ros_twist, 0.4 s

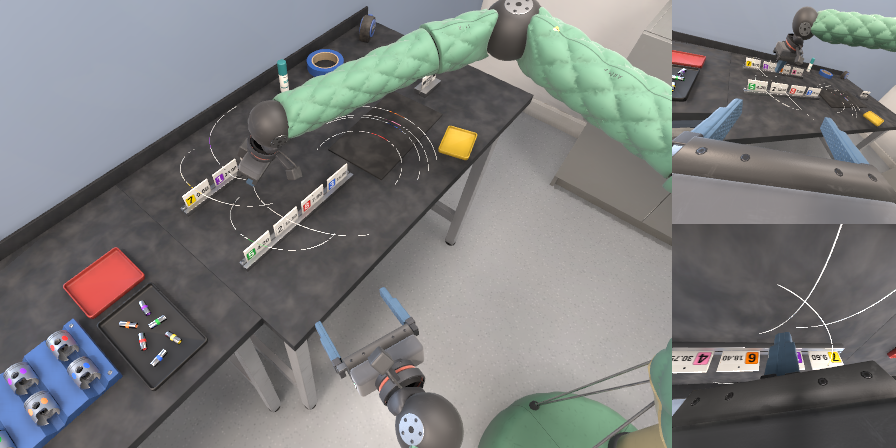R 964 -432 58, 36 -8 -93, 24 97 0, 0. L 690 -96 156, 56 -80 -21, -81 -59 7, 110. Camera 675 193 826, 9 -56 -82, -99 -14 -1

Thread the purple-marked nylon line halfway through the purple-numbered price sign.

right_twist: {linear: {x: -0.126, y: 0.000, z: -0.019}, angular: {x: -0.02, y: -0.31, z: 0.62}}
right_gripper: {position: 0.000}
left_twist: {linear: {x: 0.000, y: -0.001, z: 0.000}, angular: {x: 0.00, y: 0.00, z: 0.00}}
left_gripper: {position: 0.110}
